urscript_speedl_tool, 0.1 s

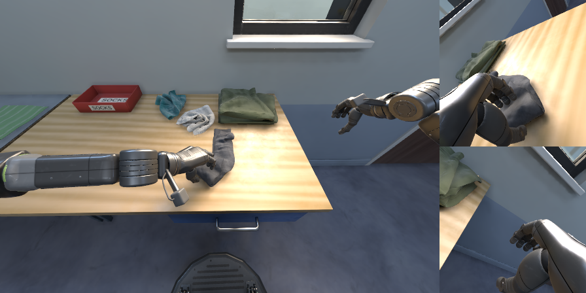R 440 344 422, 2 98 17, 13 -18 98, 63, tips 15 8 124, 21 86 125, 4 86 125, -12 86 122, -28 88 110. L -51 421 257, 15 98 15, -69 21 -69, 46, tips 15 -16 124, 21 -78 125, 4 -78 125, -13 -79 122, -28 -80 109. Base. Head -2 39. Camera 1266, 0 75 66, 100 0 0

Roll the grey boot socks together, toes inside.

speedl(in_tool([0.000, 0.000, 0.000, 0.00, 0.00, 0.00]), a=5) # right
rq_move(87) # right
set_thumb([0.000, 0.000, 0.000]) # right
set_index([0.000, 0.000, 0.000]) # right
set_middle([0.000, 0.000, 0.000]) # right
set_ring([0.000, 0.000, 0.000]) # right
set_little([0.000, 0.000, 0.000]) # right
speedl(in_tool([0.001, 0.007, 0.043, 0.00, 0.00, 0.00]), a=5) # left
rq_move(131) # left
set_thumb([0.000, 0.000, 0.000]) # left
set_index([0.000, 0.000, 0.000]) # left
set_middle([0.000, 0.000, 0.000]) # left
set_ring([0.000, 0.000, 0.000]) # left
set_little([0.000, 0.000, 0.000]) # left
set_base([0.000, 0.000, 0.00])
set_head([0.00, 0.00])
